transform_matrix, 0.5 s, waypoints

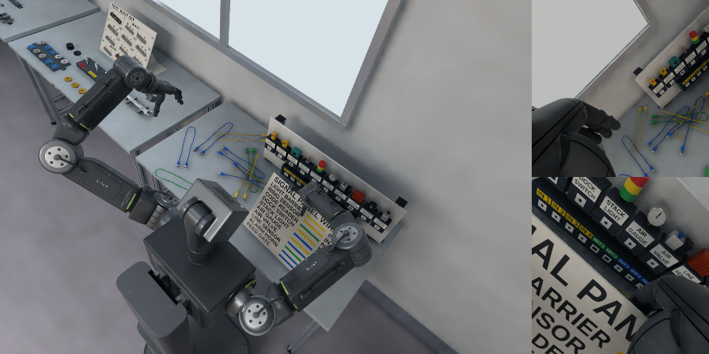R 549 -39 234, -24 1 -97, 97 -3 -24, 37, tips 13 15 105, 18 64 105, 3 64 105, -10 65 102, -23 66 92. L 289 445 587, 0 0 -100, -100 0 0, 81, tips 13 10 103, 18 -89 104, 3 -90 105, -11 -90 102, -24 -88 86. Base. Camera -183 -309 1390, 50 34 -79, 68 -72 13
right matrix: 0.032 0.970 -0.239 0.549 0.999 -0.032 0.005 -0.039 -0.002 -0.239 -0.971 0.234; gripper: 0.037; thumb: 0.013 0.015 0.105; index: 0.018 0.064 0.105; middle: 0.003 0.064 0.105; ring: -0.010 0.065 0.102; little: -0.023 0.066 0.092
left matrix: 0.000 -1.000 -0.002 0.289 -1.000 0.000 -0.002 0.445 0.002 0.002 -1.000 0.587; gripper: 0.081; thumb: 0.013 0.010 0.103; index: 0.018 -0.089 0.104; middle: 0.003 -0.090 0.105; ring: -0.011 -0.090 0.102; little: -0.024 -0.088 0.086
base: 0.000 0.000 0.000

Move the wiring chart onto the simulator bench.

right matrix: 0.029 0.972 -0.234 0.549 1.000 -0.029 0.005 -0.038 -0.002 -0.234 -0.972 0.234; gripper: 0.024; thumb: 0.013 0.022 0.105; index: 0.018 0.057 0.105; middle: 0.003 0.059 0.105; ring: -0.010 0.057 0.102; little: -0.023 0.059 0.092
left matrix: 0.001 -1.000 -0.002 0.289 -1.000 -0.001 -0.001 0.445 0.001 0.002 -1.000 0.587
